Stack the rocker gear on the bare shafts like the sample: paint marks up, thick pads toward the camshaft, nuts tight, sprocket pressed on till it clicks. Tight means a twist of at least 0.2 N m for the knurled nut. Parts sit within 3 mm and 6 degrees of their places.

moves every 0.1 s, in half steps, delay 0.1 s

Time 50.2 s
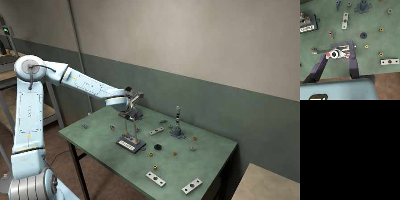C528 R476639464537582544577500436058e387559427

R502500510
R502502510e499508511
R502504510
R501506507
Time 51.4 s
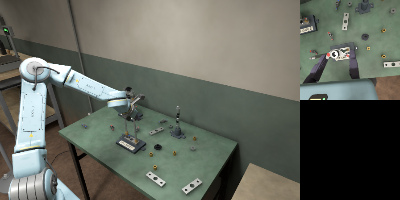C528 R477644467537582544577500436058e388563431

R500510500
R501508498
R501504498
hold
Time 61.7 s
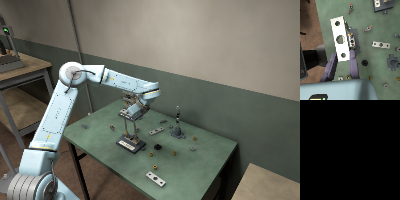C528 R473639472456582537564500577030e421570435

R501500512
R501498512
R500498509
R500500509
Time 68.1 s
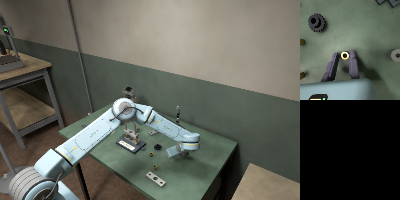C528 R524691454475582552590500544028e465610433

R500500500500500500472
hold
hold
hold
hold
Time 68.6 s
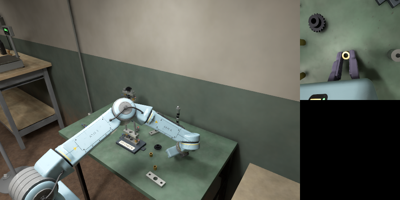C528 R524691454475582552590500544016e465610433

hold
R500488500
R498468499
R479448492500502500500e474460508
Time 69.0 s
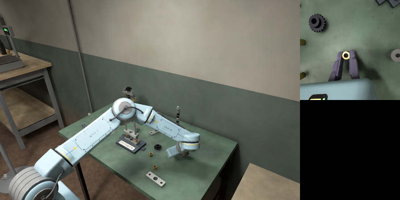C528 R524689454475582552590500544016e464608433

R451438482500506500500
R427434477500512500500
R413436473499518502500
R405440476499520502500
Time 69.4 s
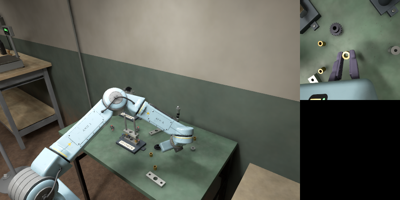C528 R512676450479582554593499537016e450592437

R402442478499522502500
R402442492499524502500e393428507
R404440508499526502500e381434504
R406438522500528500500e375436494
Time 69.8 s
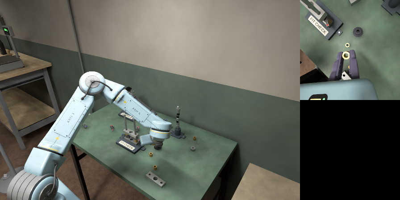C528 R491663447488582556598500520016e427576438

R409436534500528500500e368438485
R417438549499526502500e372450480
R427440565499524502500e377462475
R437442574500522500500e389476477
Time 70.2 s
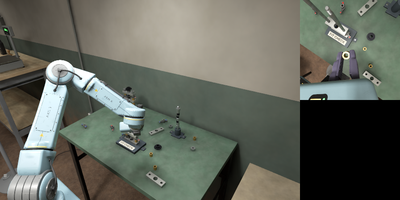C528 R472649456500582557600500500016e399565434

R442448581500520500500e403488481
R448458582500516500500e420498487
R456470574500512500500e441508494
R468488558502508501500e461512504
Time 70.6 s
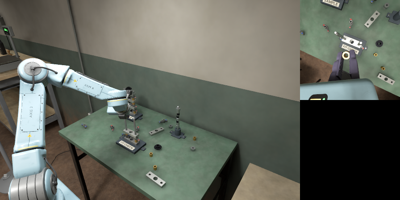C528 R460638473508582556599500486016e381564431

R480506537
R492514518
R497510507
hold
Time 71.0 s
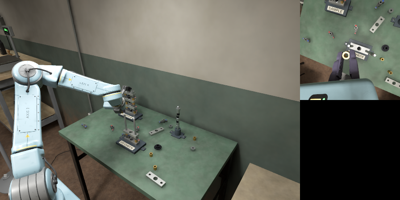C528 R457639480509582557599500483016e379566433

hold
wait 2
R501500503
R504500506
R505500509
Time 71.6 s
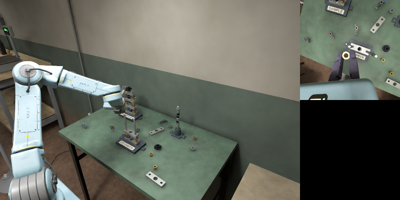C528 R457639481509582557599500483016e379566433

R505500509
R505500509
R505500509
R505500509
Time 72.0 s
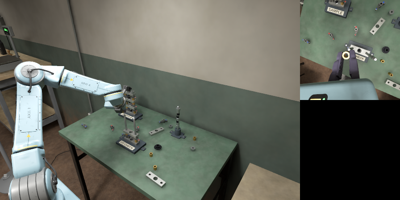C528 R458640483509582557599500483016e380567434

R505502509
R506504507
R505506504
R501508503
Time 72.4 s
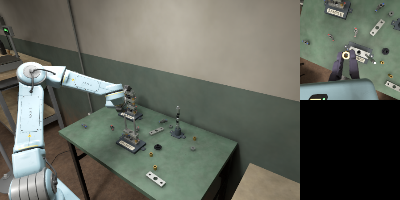C528 R459640485509582557599500483016e381568435

R499508502
R500510500
R500510500
R500510500
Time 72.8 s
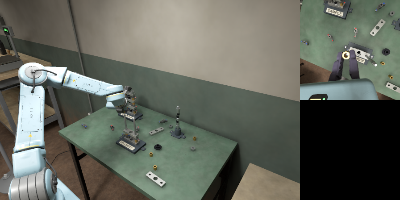C528 R459642485509582557599500483016e382569436

R500510500
R500512500
R500510500
R500510500
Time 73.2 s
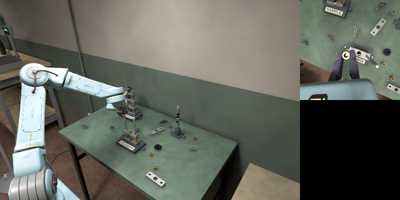C528 R459645485509582557599500483016e382570437

R500510500
R500508500
hold
hold
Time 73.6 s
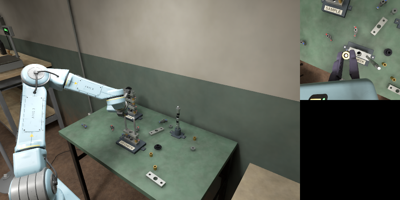C528 R459646485509582557599500483016e382571438

hold
R500514500
R500532500
R500550500e502530525
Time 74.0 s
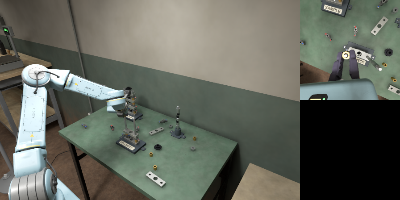C528 R459650485509582557599500483016e383572439

R500560500
R500566500
R500562500
R500554500
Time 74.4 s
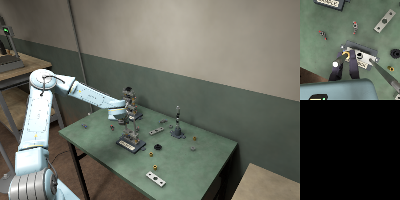C528 R459663485509582557599500483016e384580445

R500542500
R500530500
R500522500
R500510500
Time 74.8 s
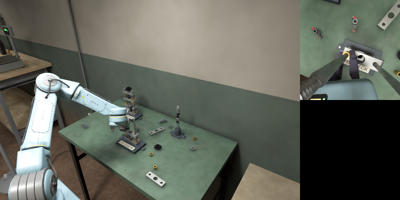C528 R459671485509582557599500483016e386585448

hold
hold
R503502499498500499540
R505500498498500499540
R505500498500500500540
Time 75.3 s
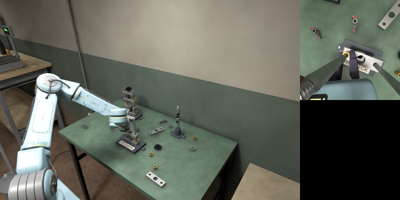C528 R459671485510582556599500483021e386585448

R503496499500500500540
R500484491500500500532e494492495
R497468479e490478484
R492444465500502500500e484456468
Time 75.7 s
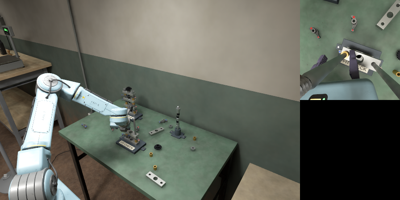C528 R460668483510582557599500484072e385582447

R481428460500506500500e468442454
R453430482500514500500e436448448
R427446514499520502500e407468450
R410470542499524502500e394494457
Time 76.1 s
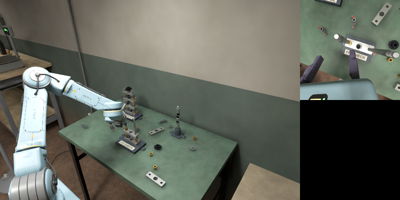C528 R453654478513582556597500476072e372572436

R405488552500528500500e394512463
R404498559498530499500e400524469
R406500560500530500500e410532471
R412506556500530500500e423534475
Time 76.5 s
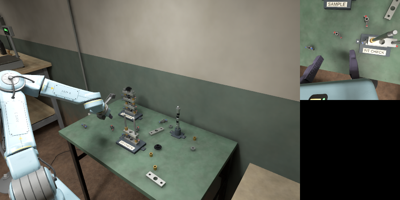C528 R432651490525582551590500456072e351577429

R416510551500528500500e437534479
R420516549500526500500e439548489
R421526547500528500500
R421538547502528501500
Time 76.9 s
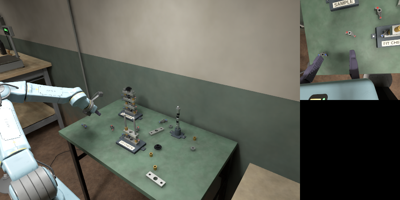C528 R414654501535582545579499438072e337587427

R419552546502528501500
R422564543500528500500
R426572540500526500500
R435574536499520502500
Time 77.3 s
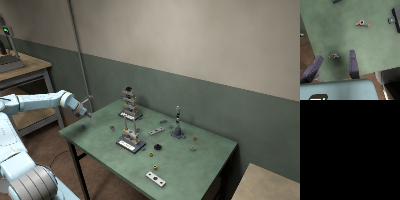C528 R398666511545582536564499423072e327608428

R448570526501514503500
R465560519502510501500
R479544512
R490528507
